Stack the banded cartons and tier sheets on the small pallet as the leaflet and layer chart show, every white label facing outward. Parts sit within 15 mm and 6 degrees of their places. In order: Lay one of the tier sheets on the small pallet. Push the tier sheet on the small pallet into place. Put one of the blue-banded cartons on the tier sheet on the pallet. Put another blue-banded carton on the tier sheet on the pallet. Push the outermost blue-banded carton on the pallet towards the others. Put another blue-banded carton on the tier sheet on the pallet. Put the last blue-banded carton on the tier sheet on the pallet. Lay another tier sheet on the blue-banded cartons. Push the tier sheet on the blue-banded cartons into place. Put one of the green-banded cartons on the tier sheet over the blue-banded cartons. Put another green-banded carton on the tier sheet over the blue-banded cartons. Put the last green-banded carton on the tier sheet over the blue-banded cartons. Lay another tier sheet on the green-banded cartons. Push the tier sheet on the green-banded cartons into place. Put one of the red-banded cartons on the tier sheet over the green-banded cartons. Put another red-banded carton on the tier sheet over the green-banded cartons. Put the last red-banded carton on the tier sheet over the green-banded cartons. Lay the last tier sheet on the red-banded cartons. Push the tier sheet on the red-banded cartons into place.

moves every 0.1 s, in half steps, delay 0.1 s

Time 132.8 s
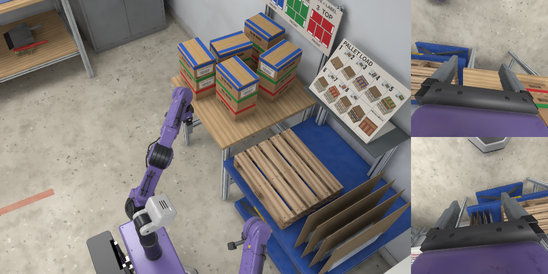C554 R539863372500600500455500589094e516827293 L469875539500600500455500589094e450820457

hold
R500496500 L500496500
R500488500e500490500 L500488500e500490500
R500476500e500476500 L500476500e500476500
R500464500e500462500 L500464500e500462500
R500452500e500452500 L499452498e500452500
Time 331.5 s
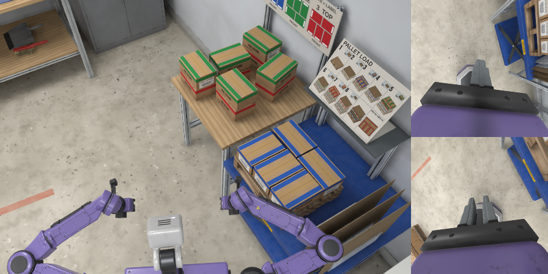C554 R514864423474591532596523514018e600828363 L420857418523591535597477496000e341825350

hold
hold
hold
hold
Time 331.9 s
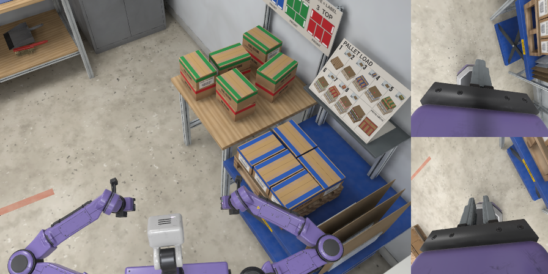C554 R515864423474591533596523513018e600828363 L420857418523591535597477496000e342825351

hold
hold
R513500499500504500500 L497498499 B500500500
R529498497502508499500 L491498499
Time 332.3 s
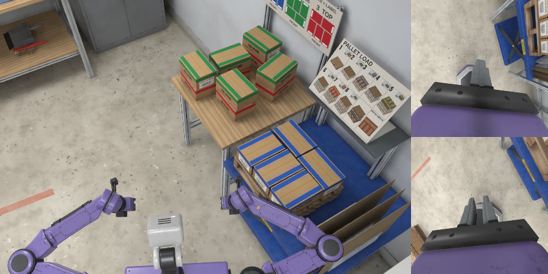C554 R515864423474591532596523513018e600828362 L420857418523591534597477496000e342825351

R559498497503514497500 L481494501
R588496494505522496503 L472490501
R618494492506530493500 L464488502501500502500
R637494491508534492500 L460486502
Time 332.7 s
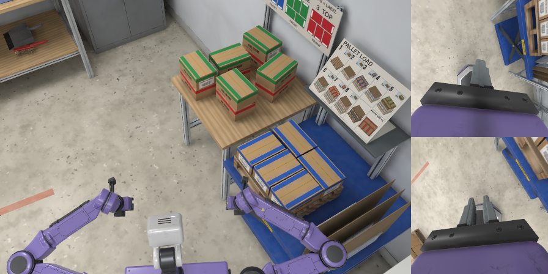C554 R525864422479591536598521505021e604828351 L417856419523591534597477496000e341825348

R648494490508536492500 L455486501
R652494491507538491503 L453486502499498503500
R654492490505540491500 L451486503
R654492490504540490500e494504403 L454486504
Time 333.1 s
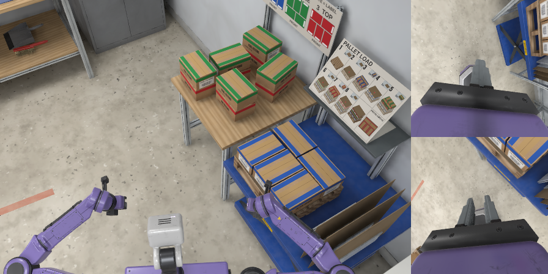C554 R549863421491590544597517485024e606830330 L410854419522591535597478496000e339825343

R654494490504540490500e492500412 L454486504
R654494490504540490503e489498427 L454486504
R655494492504540490500e488500436 L453488502499500503500
R655494492504540490500e489498448 L453486502
